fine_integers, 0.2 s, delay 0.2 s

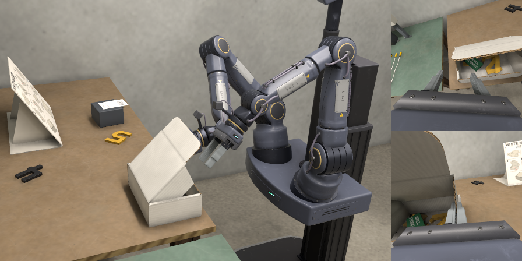R 549 -57 115, 98 -2 -19, -3 -100 -2, 2. L 491 171 186, 71 8 -70, -15 -95 -26, 66. Base. Camera 975 1242 844, -35 -83 -43, -93 38 2
54912,-5710,11505,-24190,579,-20008,225,49112,17076,18558,-27100,3523,-11176,6630,0,0,0

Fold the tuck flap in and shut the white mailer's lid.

54988,-5716,11466,-24194,575,-19982,0,46018,16842,22816,-23494,8836,-7594,6630,-6,17,1
